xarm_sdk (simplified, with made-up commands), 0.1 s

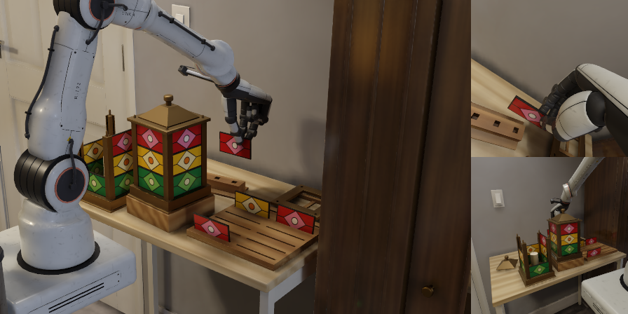R 688 59 170, 6 0 -100, 99 9 6, 0, tips 21 56 176, 33 76 178, 9 76 177, -14 61 79, -31 60 72. Base. Camera -649 -1172 850, 68 63 -38, 69 -73 1
arm.set_servo_cartesian([688.2, 58.6, 169.7, 176.7, 0.2, 95.4])
arm.set_gripper_position(0)
arm.move_thumb(21.2, 55.8, 175.7)
arm.move_index(33.1, 76.2, 178.0)
arm.move_middle(8.9, 75.9, 177.4)
arm.move_ring(-14.0, 60.7, 79.5)
arm.move_little(-31.1, 59.8, 71.9)
base.move(0.0, 0.0, 0.0)

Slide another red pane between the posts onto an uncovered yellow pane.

arm.set_servo_cartesian([684.2, 117.4, 201.7, 176.5, -0.1, 95.4])
arm.move_thumb(22.5, 72.0, 169.8)
arm.move_index(31.4, 68.1, 175.0)
arm.move_middle(8.2, 67.6, 173.3)
arm.move_ring(-14.2, 61.0, 79.3)
arm.move_little(-30.6, 59.8, 71.7)
base.move(0.0, -0.1, 0.0)
